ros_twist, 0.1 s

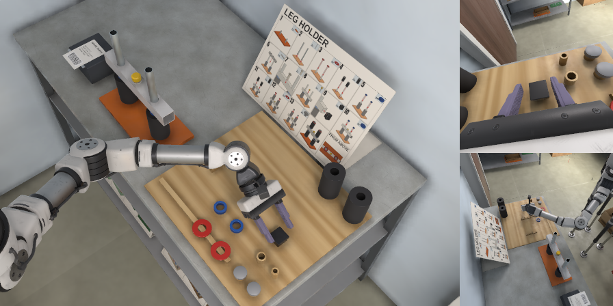R 794 -245 834, -5 -78 -62, -100 6 1, 54. Camera 324 -583 2039, 37 41 -83, 74 -67 0

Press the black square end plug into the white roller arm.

twist: {linear: {x: 0.005, y: 0.004, z: -0.013}, angular: {x: 0.00, y: 0.00, z: 0.00}}
gripper: {position: 0.054}
